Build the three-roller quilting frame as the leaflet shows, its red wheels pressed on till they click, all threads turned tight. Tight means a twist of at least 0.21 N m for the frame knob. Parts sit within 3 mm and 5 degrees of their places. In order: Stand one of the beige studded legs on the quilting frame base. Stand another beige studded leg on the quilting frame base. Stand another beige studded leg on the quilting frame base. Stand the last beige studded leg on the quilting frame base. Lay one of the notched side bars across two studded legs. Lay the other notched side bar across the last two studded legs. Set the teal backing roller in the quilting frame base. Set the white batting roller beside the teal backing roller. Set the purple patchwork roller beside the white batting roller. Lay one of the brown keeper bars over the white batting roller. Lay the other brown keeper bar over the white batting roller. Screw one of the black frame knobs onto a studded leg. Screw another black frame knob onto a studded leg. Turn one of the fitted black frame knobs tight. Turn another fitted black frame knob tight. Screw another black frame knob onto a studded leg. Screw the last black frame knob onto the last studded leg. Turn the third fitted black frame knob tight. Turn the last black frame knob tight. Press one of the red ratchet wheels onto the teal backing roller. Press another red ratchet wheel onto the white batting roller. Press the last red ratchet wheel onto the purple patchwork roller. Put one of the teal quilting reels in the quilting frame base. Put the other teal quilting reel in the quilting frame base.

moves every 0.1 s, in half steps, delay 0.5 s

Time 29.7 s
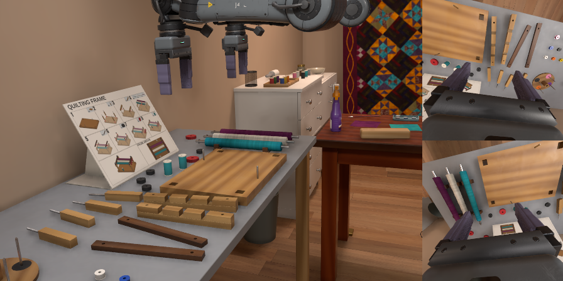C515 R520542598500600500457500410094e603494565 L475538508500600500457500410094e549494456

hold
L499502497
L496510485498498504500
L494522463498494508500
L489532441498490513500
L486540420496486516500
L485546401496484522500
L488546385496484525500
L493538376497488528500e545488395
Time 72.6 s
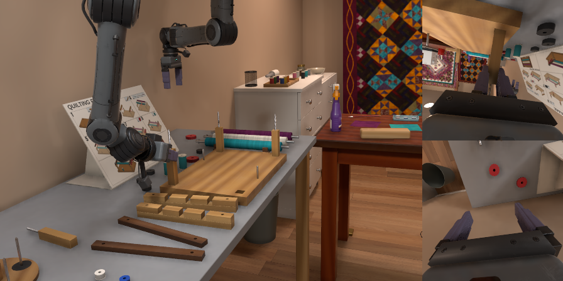C515 R455561705500600500457500410094e509505632 L465590535539541582409500542021e453485462

L500510500
hold
hold
L500502500500500500525
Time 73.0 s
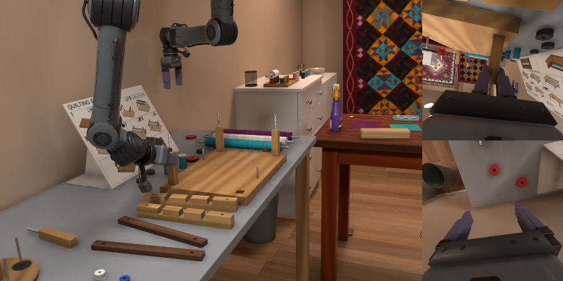C515 R455561705500600500457500410094e509505632 L465592535539541582409500542021e452487464

hold
hold
hold
hold
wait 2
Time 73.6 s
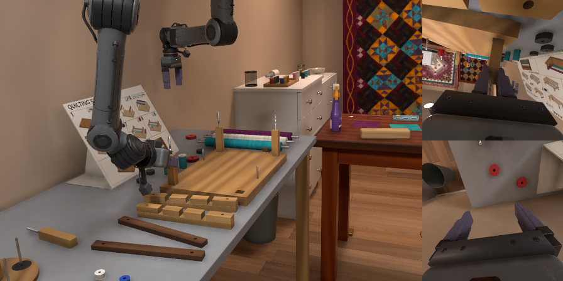C515 R455561705500600500457500410094e509505632 L465594535539541583409500542021e451489466

hold
hold
L492490480
L482480460498500499500
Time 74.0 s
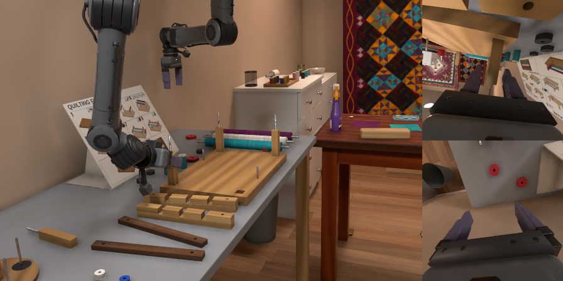C515 R455561705500600500457500410094e508505632 L465594535539541583409500542046e451489466

L469480446495496497500
L461488449488490496500
L458498459481484493500
L457508465476480490500
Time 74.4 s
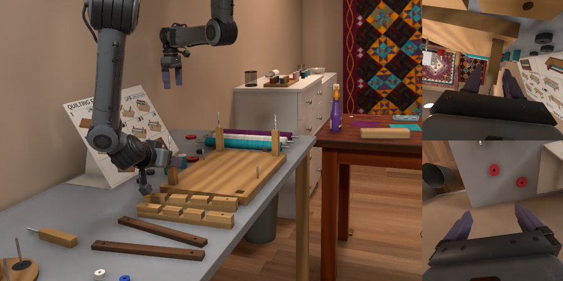C515 R455561705500600500457500410094e508505632 L465594535539541583409500542046e451489466

L456512467473478491500
L456514467473478491500
L456514467473478491500
L455514469474478494500
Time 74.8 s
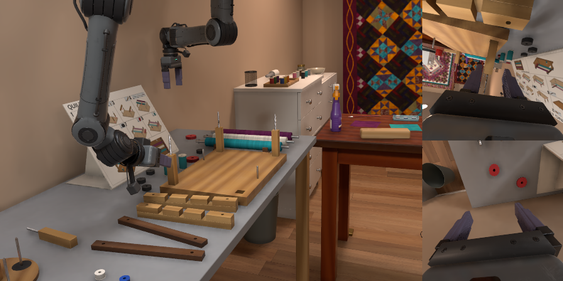C515 R455561705500600500457500410094e508505632 L457590524535546581407505538046e450483459

L456514467474478494500
L457512465473478491500
L456512467473478491500
L456512467473478491500
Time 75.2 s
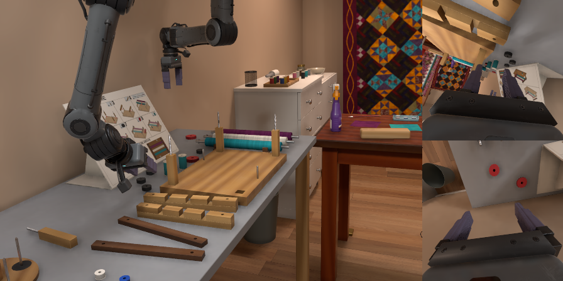C515 R455561705500600500457500410094e508505632 L447593516526560575403517519046e453479454

L459514466473478491500
L457512465473478491500
L457512465473478491500
L457512465473478491500
